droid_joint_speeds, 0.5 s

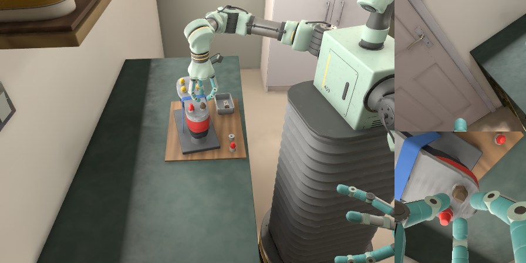R joints 97 37 -81 97 -128 128 107, 505 -185 254, 0 -1 -100, 1 100 -1, 26, tips 0 -21 146, 19 10 147, -18 11 147. L joints -5 45 69 120 -103 95 -141, 359 477 370, 89 -45 -7, -45 -89 -2, 142, tips 0 82 147, 71 -41 147, -71 -41 147. Torso joints 405. Base. Camera 679 778 927, -11 -75 -65, -98 20 -6

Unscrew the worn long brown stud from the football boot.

[-0.16, 0.02, 0.03, 0.05, -0.05, -0.12, 0.10, 0.82, 0.000, 0.000, 0.000, 0.000, 0.000, 0.000, 0.000, 0.000, 0.000, 0.00, 0.00, 0.00, 0.00, 0.00, 0.00, 0.00, 0.00, 0.000, 0.000, 0.000, 0.000, 0.000, 0.000, 0.000, 0.000, 0.000, 0.000, 0.000, 0.000, 0.000]
